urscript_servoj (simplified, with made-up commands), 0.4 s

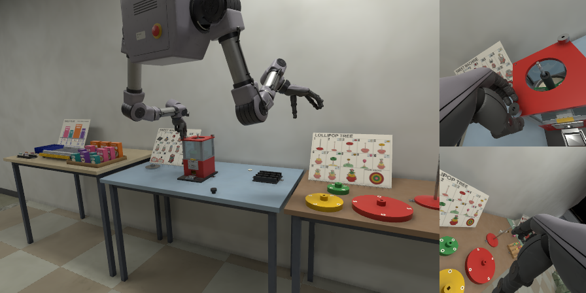R joints 5 12 122 146 92 -150, 480 -354 434, 5 -39 -92, 70 -64 31, 96, tips 15 -12 123, 26 105 124, 5 106 125, -16 106 122, -40 102 103. L joints -2 18 93 -3 -60 37, 463 428 269, -1 -1 -100, -87 -50 1, 31, tips 15 -24 124, 23 -70 126, 5 -70 125, -11 -40 66, -27 -37 59. Torso joints 775. Base. Camera -694 -764 524, 77 60 -20, 61 -79 -4
right: servoj([0.0881, 0.2091, 2.1298, 2.5493, 1.6068, -2.6189])
right: rq_move(0)
right: set_thumb([0.015, -0.012, 0.123])
right: set_index([0.026, 0.105, 0.124])
right: set_middle([0.005, 0.106, 0.125])
right: set_ring([-0.016, 0.106, 0.122])
right: set_little([-0.040, 0.102, 0.103])
left: servoj([-0.0406, 0.3113, 1.6278, -0.0450, -1.0507, 0.6371])
left: rq_move(171)
left: set_thumb([0.015, -0.024, 0.124])
left: set_index([0.023, -0.070, 0.126])
left: set_middle([0.005, -0.070, 0.125])
left: set_ring([-0.011, -0.040, 0.066])
left: set_little([-0.027, -0.037, 0.059])
set_torso([0.775])
set_base([0.000, 0.000, 0.0000])

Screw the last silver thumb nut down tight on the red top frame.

left: servoj([0.1800, 0.1238, 1.3549, -0.5263, -1.4593, 1.4687])
left: set_middle([0.005, -0.071, 0.125])
left: set_little([-0.027, -0.038, 0.059])
